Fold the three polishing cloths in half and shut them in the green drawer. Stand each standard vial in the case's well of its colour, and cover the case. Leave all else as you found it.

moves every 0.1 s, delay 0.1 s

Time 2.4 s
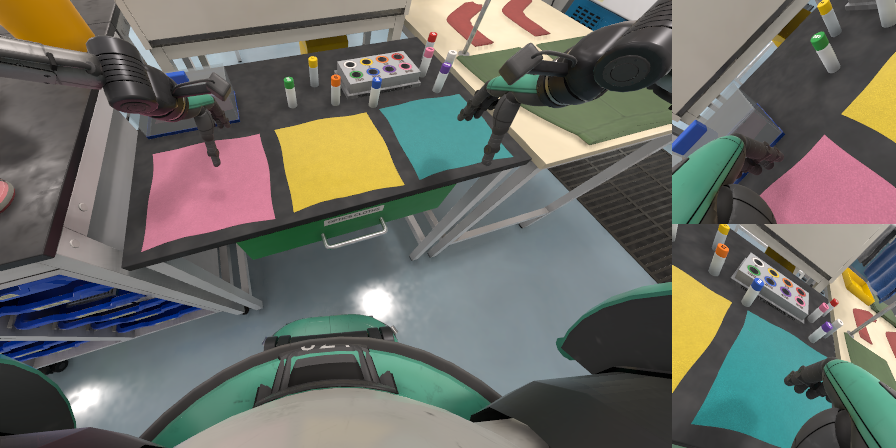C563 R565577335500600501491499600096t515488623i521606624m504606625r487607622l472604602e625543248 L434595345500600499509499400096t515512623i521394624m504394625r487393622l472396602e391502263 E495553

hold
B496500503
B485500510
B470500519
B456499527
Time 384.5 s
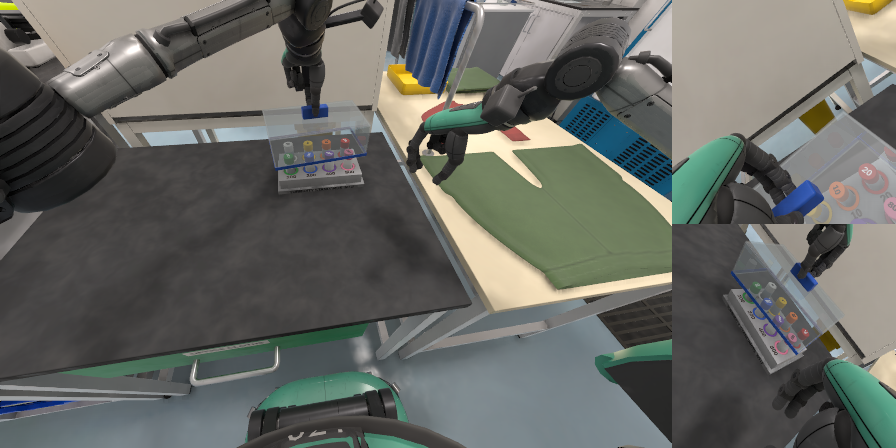C552 R543569334500600500439500579033t515523624i524571625m506571625r490540566l479540559e619549264 L488566378501600503519503402012t516468624i521441626m506442624r490457556l478458551e435531289 E492542

L500520500
L500513499
L500506499
hold
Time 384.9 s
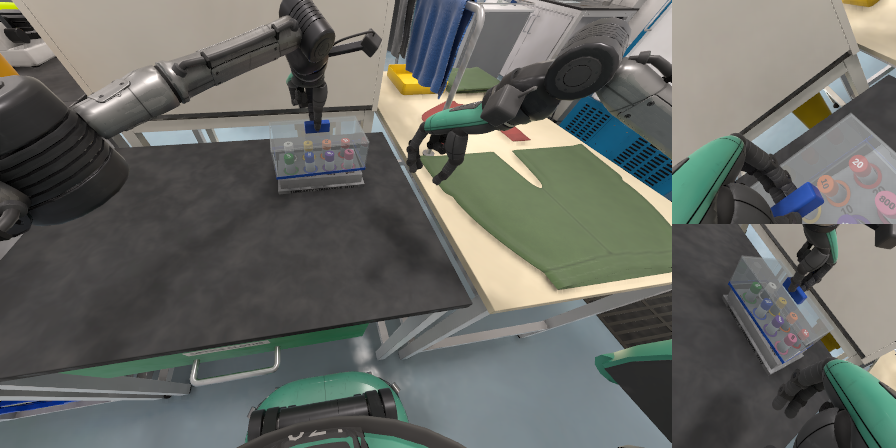C552 R543569334501600500439500579033t515523624i524571625m506571625r490540566l479540559e619549264 L488572378501600503519503402012t514468624i521441626m506441625r490457556l478458551e434534289 E492542

hold
hold
hold
hold
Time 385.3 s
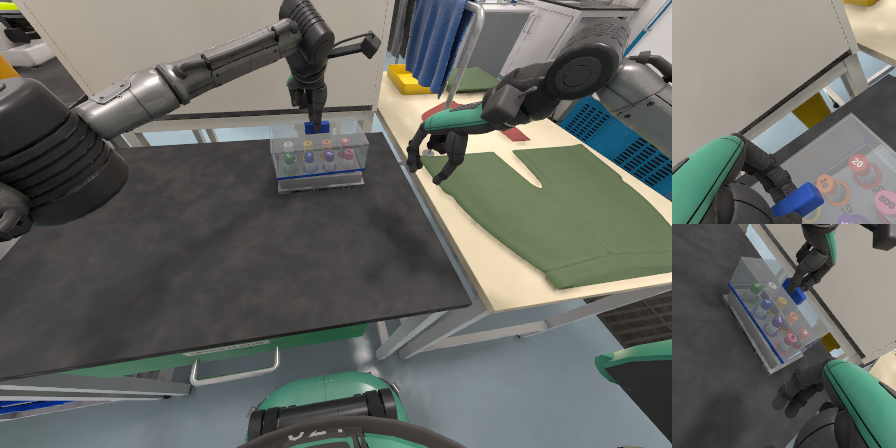C552 R543569334501600500439500579033t515523624i524571625m506571625r490540566l479540559e619549264 L488572378501600503519503402012t514468624i521441626m506441625r490457556l478458551e434534289 E492542

L500499499t502470487i499518492
L500500500499501500500
L500501500499502500500
L501501500500503499500
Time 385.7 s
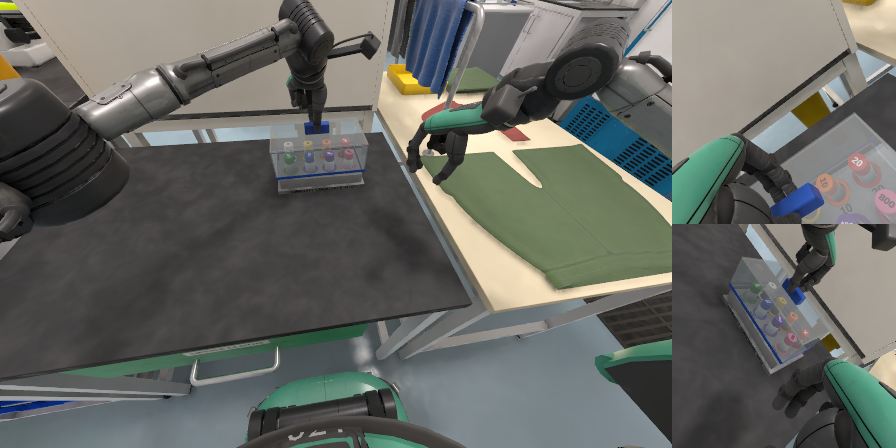C552 R543569334501600500439500579033t515523624i524571625m506571625r490540566l479540559e619549264 L488572378501600502517502402012t513468624i522442626m506440625r490457556l478458551e435534289 E492542

L501502500500503499500
L500502500i499517494m499513494
L500501500499502500500
L501500499
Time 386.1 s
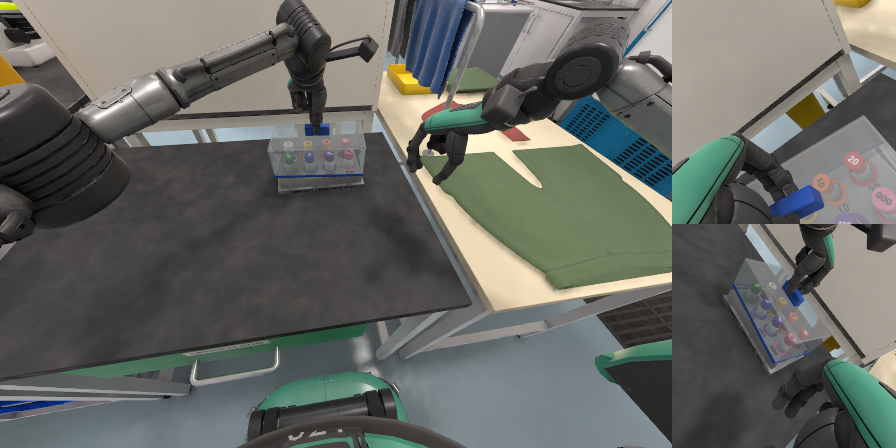C552 R543569334501600500439500579033t515523624i524571625m506571625r490540566l479540559e619549264 L488574379502600501513501401012t512468624i524442626m506440625r490457556l478458551e434535289 E492542

hold
L500499499t506470487i497515493m500514493
hold
hold
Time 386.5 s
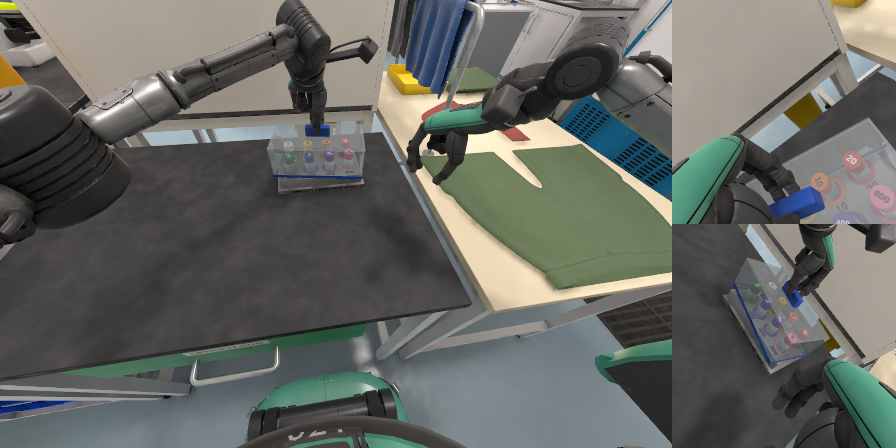C552 R543569334501600500439500579033t515523624i524571625m506571625r490540566l479540559e619549264 L488574378502600501513501401012t512468624i525443626m507440625r490457556l478458551e434535289 E492542

hold
hold
Lt506470487m498515493
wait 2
Lt507470487
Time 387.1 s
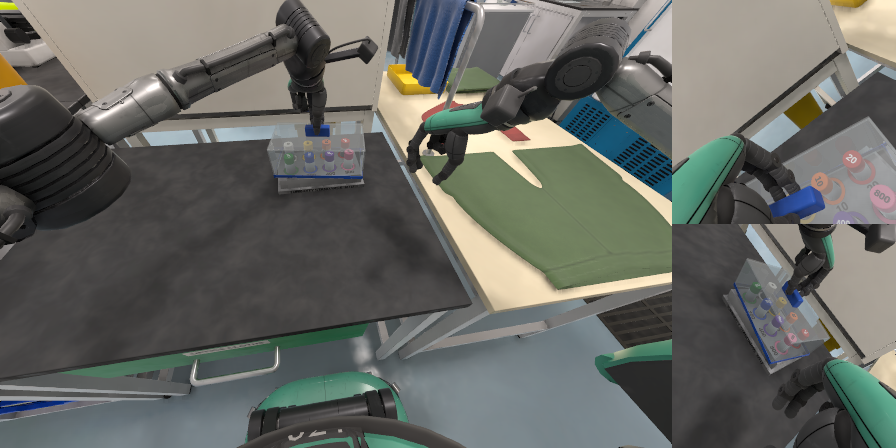C552 R543569334500600500439500579033t515523624i524571625m506571625r490540566l479540559e619549264 L488574378502600501513501401012t513468624i525442626m506440625r490457556l478458551e434535289 E492542

hold
hold
hold
hold
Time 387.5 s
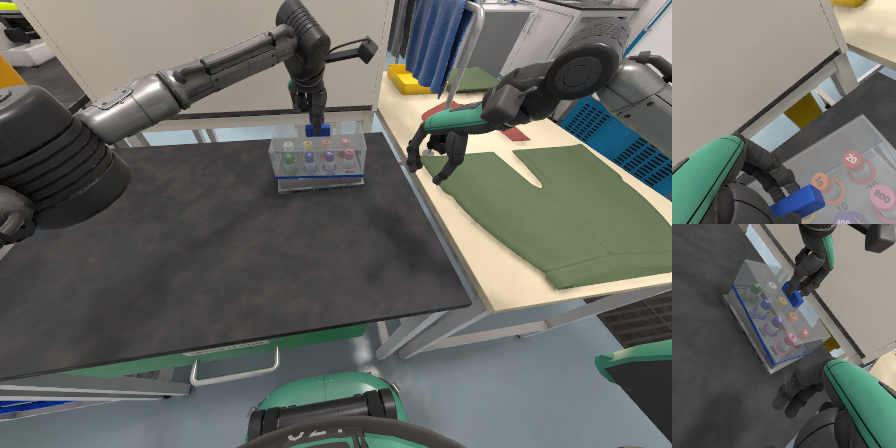C552 R543569334500600500439500579033t515523624i524571625m506571625r490540566l479540559e619549264 L488574378502600501513501401012t514468624i525442626m505440625r490457556l478458551e434535289 E492542

hold
hold
Lt507470487i496517493m500514493
hold
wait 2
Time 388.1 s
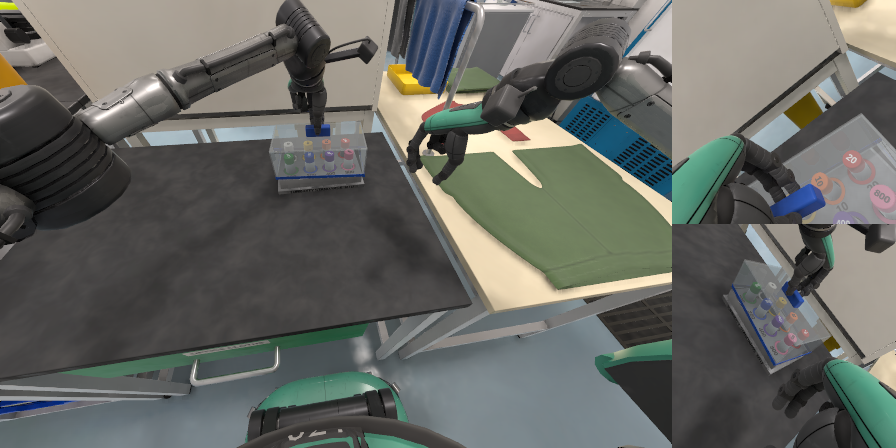C552 R543569334501600500439500579033t515523624i524571625m506571625r490540566l479540559e619549264 L488574378502600501513501401012t515468624i525442626m506441625r490457556l478458551e434535289 E492542

hold
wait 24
Lt507469486i495518492
hold
hold
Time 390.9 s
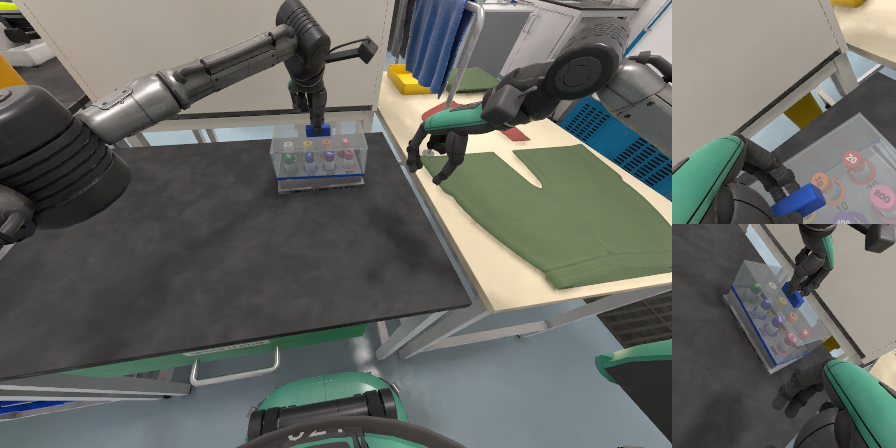C552 R543569334500600500439500579033t515523624i524571625m506571625r490540566l479540559e619549264 L488574378502600501513501401012t516468624i523441626m506441625r490457556l478458551e434535289 E492542

hold
Lt504470487m499511494
hold
hold
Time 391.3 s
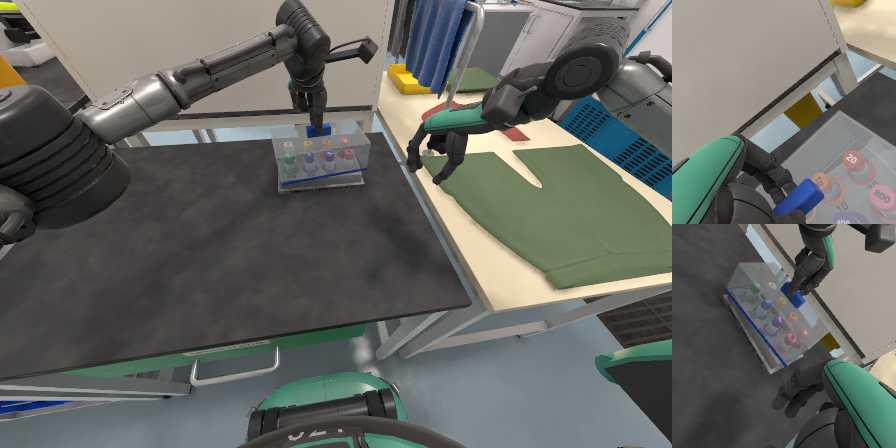C552 R543569334500600500439500579033t515523624i524571625m506571625r490540566l479540559e619549264 L488574378502600501513501401012t518468624i522440626m506442624r490457556l478458551e434535289 E492542

Lt502470487m500510495
hold
hold
hold
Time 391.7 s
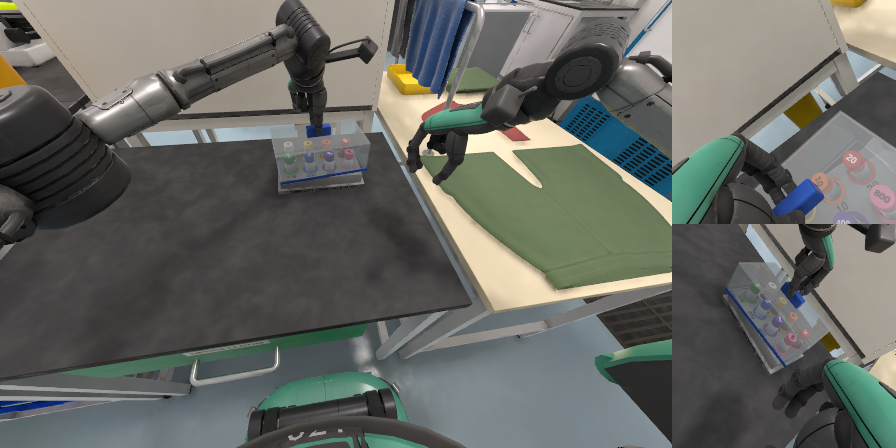C552 R543569334501600500439500579033t515523624i524571625m506571625r490540566l479540559e619549264 L488574378502600501513501401012t517468624i522440626m506442624r490457556l478458551e434535289 E492542

Lt501470487
hold
hold
hold
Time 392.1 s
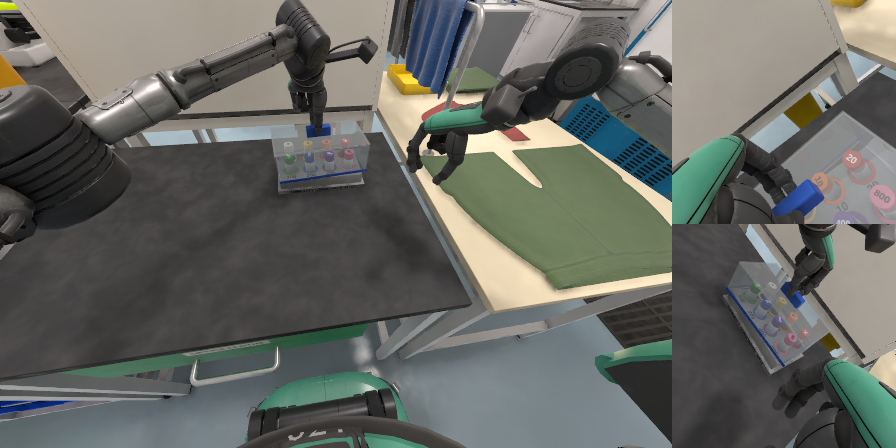C552 R543569334500600500439500579033t515523624i524571625m506571625r490540566l479540559e619549264 L488574378502600501513501401012t516468624i522440626m506441625r490457556l478458551e434535289 E492542

hold
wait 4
Lt501471487i498519492
hold
hold
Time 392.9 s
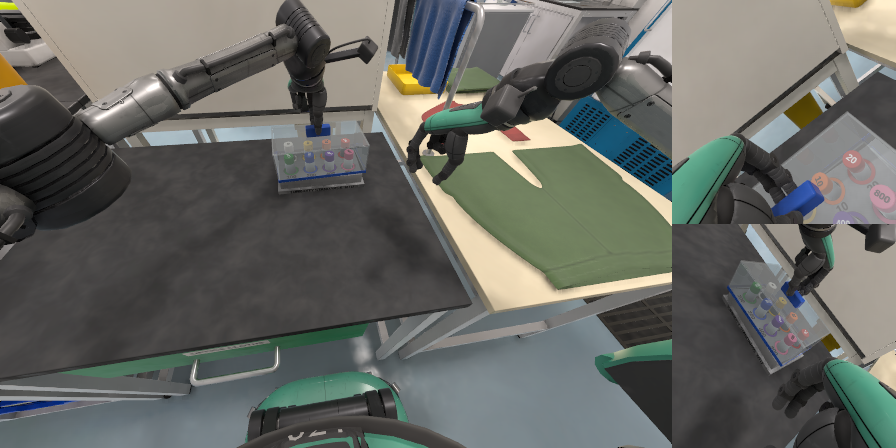C552 R543569334501600500439500579033t515523624i524571625m506571625r490540566l479540559e619549264 L488574378502600501513501401012t515468624i523441626m506441625r490457556l478458551e434535289 E492542

hold
Li497518493m499513494
hold
hold
